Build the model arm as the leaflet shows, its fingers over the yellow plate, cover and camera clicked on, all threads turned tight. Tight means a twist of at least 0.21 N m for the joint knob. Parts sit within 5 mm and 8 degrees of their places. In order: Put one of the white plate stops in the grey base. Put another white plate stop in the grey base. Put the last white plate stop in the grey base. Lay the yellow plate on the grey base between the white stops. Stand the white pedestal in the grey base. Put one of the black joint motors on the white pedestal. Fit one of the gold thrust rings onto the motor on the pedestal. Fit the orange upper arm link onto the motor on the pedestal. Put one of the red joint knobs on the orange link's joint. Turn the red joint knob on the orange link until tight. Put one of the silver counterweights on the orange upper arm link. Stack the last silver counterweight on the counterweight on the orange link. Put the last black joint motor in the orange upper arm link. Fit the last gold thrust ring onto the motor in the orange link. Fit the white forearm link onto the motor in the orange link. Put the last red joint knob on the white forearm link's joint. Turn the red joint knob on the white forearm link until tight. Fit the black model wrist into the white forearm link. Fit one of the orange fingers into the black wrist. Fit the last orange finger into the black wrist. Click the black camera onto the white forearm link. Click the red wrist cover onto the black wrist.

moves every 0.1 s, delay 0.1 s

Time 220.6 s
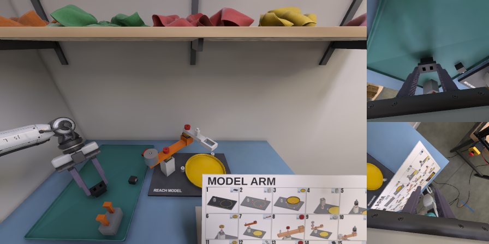C533 R592553263500600499551499414040e627511202 L416620316532590470569500573051e368543267

L541467510500498500500
L554453508500497499500
L561443502500497499500e513479522
L560438492500497499500e513473520
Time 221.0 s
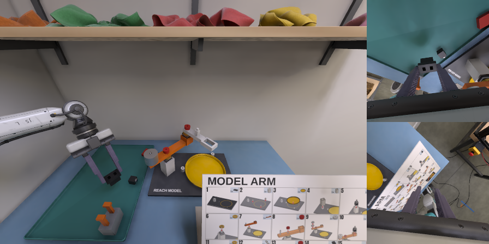C533 R592553263500600499551499414040e627511202 L436603319533590471566500575051e371539275

L554439483500497499500e513473516
L546446475499498499500e510476510
L535455472499498499500e507481505
L524467475499498499500e504484500
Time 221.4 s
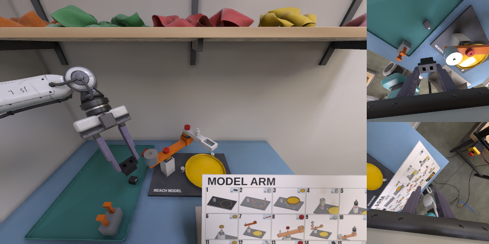C533 R592554263500600499551499414040e627511202 L458578311533590473564500577051e377527282

L514479482499498499500
L507490491
hold
L500500500
